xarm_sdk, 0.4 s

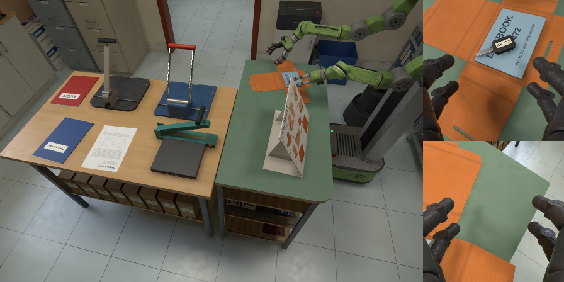R 732 -93 84, 66 31 -68, 56 -81 17, 92, tips 18 -54 147, 18 54 147, -18 54 147, -18 -54 147. L 536 114 83, 59 -45 -67, -72 -67 -18, 92, tips 18 54 147, 18 -54 147, -18 -54 147, -18 54 147. Base. Camera 736 1394 1075, 19 -58 -79, -97 -24 -6
right.set_servo_cartesian([731.8, -92.5, 83.9, 165.6, -45.3, 44.7])
right.set_gripper_position(621)
right.move_thumb(18.5, -54.2, 146.7)
right.move_index(18.4, 54.0, 146.7)
right.move_middle(-18.4, 53.6, 146.9)
right.move_ring(-18.4, -53.7, 146.9)
left.set_servo_cartesian([535.9, 114.2, 83.2, -164.8, -45.6, -58.1])
left.set_gripper_position(622)
left.move_thumb(18.4, 54.2, 146.8)
left.move_index(18.4, -54.2, 146.6)
left.move_middle(-18.4, -54.2, 146.6)
left.move_ring(-18.4, 54.2, 146.6)
base.move(0.0, 0.0, 0.0)

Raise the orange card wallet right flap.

right.set_servo_cartesian([732.8, -92.6, 77.9, 165.6, -45.3, 44.7])
right.set_gripper_position(623)
right.move_thumb(18.5, -54.3, 146.7)
right.move_index(18.4, 54.7, 146.6)
right.move_middle(-18.4, 53.7, 146.6)
right.move_ring(-18.4, -53.7, 146.7)
left.set_servo_cartesian([537.3, 114.3, 78.7, -164.8, -45.6, -58.0])
left.set_gripper_position(624)
left.move_thumb(18.4, 54.6, 146.7)
left.move_index(18.4, -53.8, 146.1)
left.move_middle(-18.4, -53.8, 146.1)
left.move_ring(-18.4, 53.8, 146.1)
base.move(0.0, 0.2, 0.0)
